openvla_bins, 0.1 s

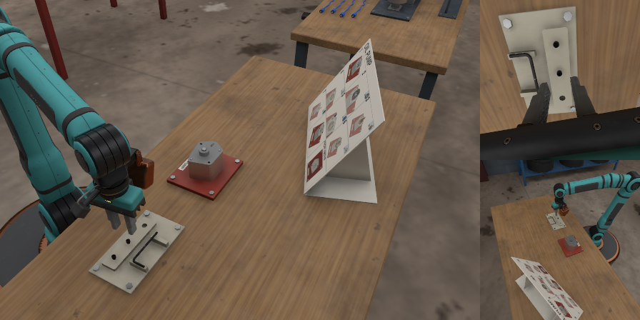R -262 148 948, -1 74 67, -93 -24 26, 31. Camera 815, 1 -75 -66

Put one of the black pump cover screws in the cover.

128 128 128 128 128 128 72
